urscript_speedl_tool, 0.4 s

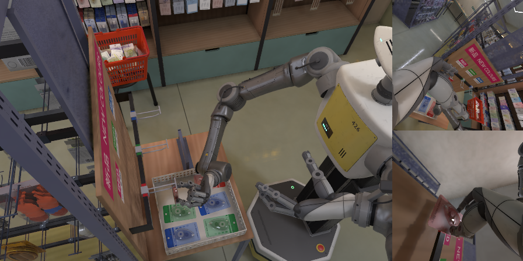R -62 935 387, -87 -47 -14, 27 -21 -94, 25, tips 14 23 134, 16 79 135, 7 49 68, -11 47 60. L 191 580 290, -44 18 88, 79 -38 48, 104, tips 9 10 133, 25 -112 135, 6 -113 135, -11 -113 131. Camera 1252, 0 82 57, 100 0 0

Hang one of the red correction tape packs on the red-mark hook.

speedl(in_tool([0.019, -0.004, 0.015, 0.00, 0.00, 0.00]), a=5) # right
rq_move(231) # right
set_thumb([0.000, 0.000, 0.000]) # right
set_index([0.000, 0.000, 0.000]) # right
set_middle([0.000, 0.000, 0.000]) # right
set_ring([0.000, 0.000, 0.000]) # right
speedl(in_tool([0.000, 0.000, 0.000, 0.00, 0.00, 0.00]), a=5) # left
rq_move(0) # left
set_thumb([0.000, 0.000, 0.000]) # left
set_index([0.000, 0.000, 0.000]) # left
set_middle([0.000, 0.000, 0.000]) # left
set_ring([0.000, 0.000, 0.000]) # left
